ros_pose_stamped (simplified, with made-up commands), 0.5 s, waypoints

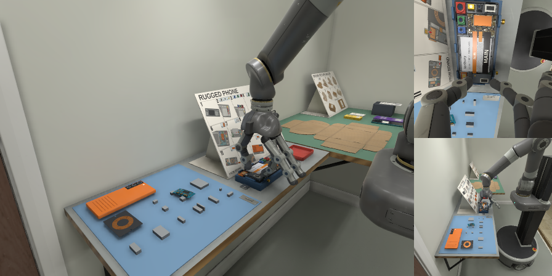R 436 74 865, 0 0 -100, -100 6 0, 36, tips 0 -34 176, 30 121 160, 0 25 178, -30 124 157. Base. Camera 131 664 1183, 61 -72 -33, -76 -65 -1
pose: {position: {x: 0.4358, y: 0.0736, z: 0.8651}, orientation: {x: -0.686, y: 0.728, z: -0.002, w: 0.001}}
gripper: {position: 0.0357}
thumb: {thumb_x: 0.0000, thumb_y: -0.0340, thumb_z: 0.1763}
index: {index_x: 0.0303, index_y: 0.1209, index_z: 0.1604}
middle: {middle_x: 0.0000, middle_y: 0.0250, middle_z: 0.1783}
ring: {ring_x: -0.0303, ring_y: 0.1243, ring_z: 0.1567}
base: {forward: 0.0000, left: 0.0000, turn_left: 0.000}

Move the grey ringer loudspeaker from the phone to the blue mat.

gripper: {position: 0.0067}
thumb: {thumb_x: 0.0000, thumb_y: -0.0224, thumb_z: 0.1735}
index: {index_x: 0.0303, index_y: 0.1228, index_z: 0.1589}
middle: {middle_x: 0.0000, middle_y: 0.0139, middle_z: 0.1746}
ring: {ring_x: -0.0303, ring_y: 0.1216, ring_z: 0.1601}
base: {forward: 0.0002, left: 0.0000, turn_left: 0.000}
